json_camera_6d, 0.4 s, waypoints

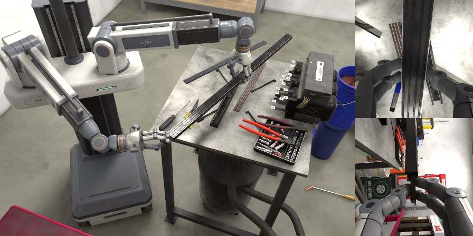R -43 84 1176, 100 -5 1, -3 -68 -73, 0, tips 0 -9 145, 12 8 146, -12 8 146. L 272 -179 1386, 3 71 70, -73 -46 50, 29, tips 0 23 145, 12 -23 147, -12 -23 147. Camera 1010, -2 -69 -73
{"right": {"position": [-0.043, 0.084, 1.176], "rotation": [-0.046, -0.732, 0.679, -0.032, -0.679, -0.734], "gripper": 0.000, "thumb": [0.000, -0.009, 0.145], "index": [0.012, 0.008, 0.146], "middle": [-0.012, 0.008, 0.146]}, "left": {"position": [0.272, -0.179, 1.386], "rotation": [-0.680, 0.527, -0.510, -0.733, -0.464, 0.498], "gripper": 0.029, "thumb": [0.000, 0.023, 0.145], "index": [0.012, -0.023, 0.147], "middle": [-0.012, -0.023, 0.147]}}

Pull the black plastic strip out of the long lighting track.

{"right": {"position": [-0.061, 0.097, 1.162], "rotation": [-0.045, -0.732, 0.680, -0.031, -0.679, -0.733], "gripper": 0.000, "thumb": [0.000, 0.014, 0.132], "index": [0.012, -0.010, 0.137], "middle": [-0.012, -0.010, 0.137]}, "left": {"position": [0.272, -0.180, 1.385], "rotation": [-0.680, 0.526, -0.511, -0.733, -0.463, 0.498], "gripper": 0.014, "thumb": [0.000, -0.001, 0.134], "index": [0.012, -0.002, 0.138], "middle": [-0.012, -0.001, 0.139]}}
